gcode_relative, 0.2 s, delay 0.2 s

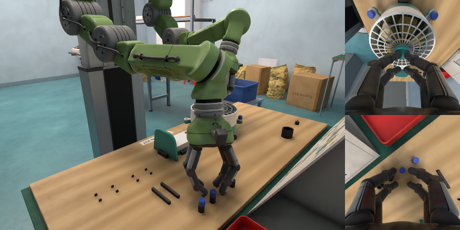R 623 -167 40, 22 -15 -96, -57 -82 0, 23, tips 18 -20 147, 18 20 146, -18 18 147, -18 -18 147. L 428 79 141, 1 -42 -91, 100 1 1, 4, tips 18 10 147, 18 -10 147, -18 -10 146, -18 10 147. Base. Camera 853 -475 351, -70 61 -37, 67 75 -2

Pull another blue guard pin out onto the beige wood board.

T1 G91 G1 X-12.6 Y15.8 Z19.6 A1.3 B2.1 C-3.3 S19.7
T1 M100 (thumb) 0.0 3.4 0.0
T1 M100 (index) 0.0 -2.2 0.0
T1 M100 (middle) 0.0 -3.3 0.1
T1 M100 (ring) 0.0 3.3 0.1
T2 G91 G1 X6.1 Y3.7 Z9.9 A2.7 B0.5 C8.2 S32.6
T2 M100 (thumb) 0.0 -3.1 0.1
T2 M100 (index) 0.0 2.1 -0.5
